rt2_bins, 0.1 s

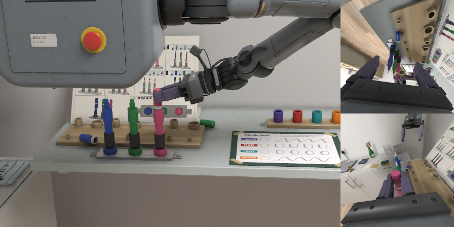R 363 -79 182, -3 96 -29, 100 3 1, 23. L 456 215 199, -27 -56 -79, 90 -43 0, 94. Base. Camera -1018 -364 621, 93 17 -33, 17 -98 -4

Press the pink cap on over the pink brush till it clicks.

0 128 128 125 126 126 128 216 128 128 128 128 128 128 0 128 128 128
